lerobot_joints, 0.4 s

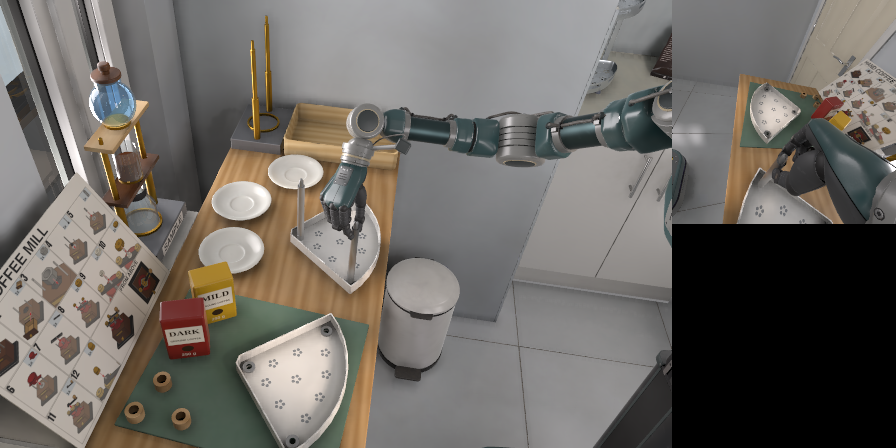R joints 35 38 -20 70 81 -83 -47, 561 -250 170, -21 16 -96, 58 81 1, 5, tips 15 31 124, 16 58 125, 6 44 73, -10 40 65, -22 39 59. Torso joints 895. Base. Camera 603 607 993, 0 -73 -69, -100 -4 5
{"j1.pos": 34.8, "j2.pos": 38.4, "j3.pos": -20.4, "j4.pos": 69.8, "j5.pos": 80.7, "j6.pos": -83.0, "j7.pos": -46.9, "grip.pos": 5, "thumb_x.pos": 14.9, "thumb_y.pos": 31.0, "thumb_z.pos": 124.4, "index_x.pos": 15.8, "index_y.pos": 57.5, "index_z.pos": 125.4, "middle_x.pos": 6.3, "middle_y.pos": 43.8, "middle_z.pos": 73.4, "ring_x.pos": -9.7, "ring_y.pos": 40.4, "ring_z.pos": 65.1, "little_x.pos": -21.6, "little_y.pos": 39.4, "little_z.pos": 58.7, "t1.pos": 894.9, "forward.pos": 0.0, "left.pos": 0.0, "turn_left.pos": 0.0}

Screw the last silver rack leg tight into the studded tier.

{"j1.pos": 28.8, "j2.pos": 40.5, "j3.pos": -17.5, "j4.pos": 78.1, "j5.pos": 76.9, "j6.pos": -75.8, "j7.pos": -33.5, "grip.pos": 0, "thumb_x.pos": 16.8, "thumb_y.pos": 47.4, "thumb_z.pos": 119.4, "index_x.pos": 18.9, "index_y.pos": 42.0, "index_z.pos": 119.4, "middle_x.pos": 6.3, "middle_y.pos": 43.8, "middle_z.pos": 69.3, "ring_x.pos": -9.6, "ring_y.pos": 40.3, "ring_z.pos": 61.0, "little_x.pos": -20.4, "little_y.pos": 39.4, "little_z.pos": 54.6, "t1.pos": 894.9, "forward.pos": 0.0, "left.pos": 0.0, "turn_left.pos": 0.0}
